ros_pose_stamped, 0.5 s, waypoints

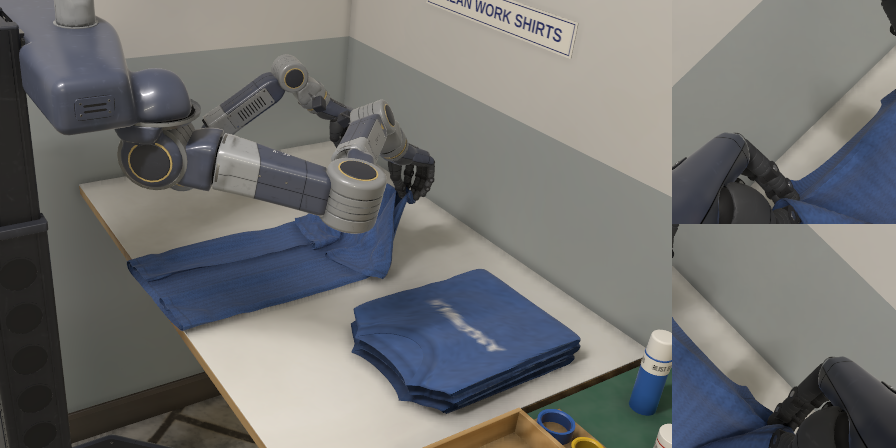R 647 -123 970, 13 3 -99, 97 21 14, 0, tips 15 38 124, 21 52 126, 5 51 127, -12 47 122, -28 49 109. L 643 90 970, 14 -3 -99, -97 21 -14, 0, tips 16 -38 124, 20 -52 126, 7 -52 126, -13 -47 122, -28 -49 109. Base. Camera -320 -1288 1692, 50 73 -47, 84 -53 7
right_pose: {position: {x: 0.6473, y: -0.1227, z: 0.9703}, orientation: {x: 0.626, y: 0.777, z: 0.052, w: 0.044}}
right_gripper: {position: 0.0000}
right_thumb: {thumb_x: 0.0153, thumb_y: 0.0379, thumb_z: 0.1241}
right_index: {index_x: 0.0210, index_y: 0.0525, index_z: 0.1263}
right_middle: {middle_x: 0.0048, middle_y: 0.0512, middle_z: 0.1268}
right_ring: {ring_x: -0.0123, ring_y: 0.0471, ring_z: 0.1219}
right_little: {little_x: -0.0280, little_y: 0.0486, little_z: 0.1088}
left_pose: {position: {x: 0.6431, y: 0.0902, z: 0.9704}, orientation: {x: -0.626, y: 0.776, z: -0.055, w: 0.045}}
left_gripper: {position: 0.0000}
left_thumb: {thumb_x: 0.0158, thumb_y: -0.0380, thumb_z: 0.1240}
left_index: {index_x: 0.0205, index_y: -0.0524, index_z: 0.1260}
left_middle: {middle_x: 0.0069, middle_y: -0.0519, middle_z: 0.1258}
left_ring: {ring_x: -0.0128, ring_y: -0.0470, ring_z: 0.1216}
left_little: {little_x: -0.0280, little_y: -0.0490, little_z: 0.1095}
base: {forward: 0.0000, left: 0.0000, turn_left: 0.000}

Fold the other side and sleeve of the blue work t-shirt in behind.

right_pose: {position: {x: 0.6828, y: -0.1239, z: 0.9205}, orientation: {x: 0.628, y: 0.777, z: 0.034, w: 0.029}}
right_thumb: {thumb_x: 0.0206, thumb_y: 0.0754, thumb_z: 0.1032}
right_index: {index_x: 0.0188, index_y: 0.0276, index_z: 0.1140}
right_middle: {middle_x: 0.0049, middle_y: 0.0378, middle_z: 0.1186}
right_ring: {ring_x: -0.0125, ring_y: 0.0475, ring_z: 0.1213}
right_little: {little_x: -0.0279, little_y: 0.0485, little_z: 0.1087}
left_pose: {position: {x: 0.6777, y: 0.0891, z: 0.9200}, orientation: {x: -0.630, y: 0.775, z: -0.035, w: 0.028}}
left_thumb: {thumb_x: 0.0199, thumb_y: -0.0751, thumb_z: 0.1037}
left_index: {index_x: 0.0192, index_y: -0.0295, index_z: 0.1146}
left_middle: {middle_x: 0.0051, middle_y: -0.0396, middle_z: 0.1189}
left_ring: {ring_x: -0.0126, ring_y: -0.0474, ring_z: 0.1216}
left_little: {little_x: -0.0279, little_y: -0.0498, little_z: 0.1095}
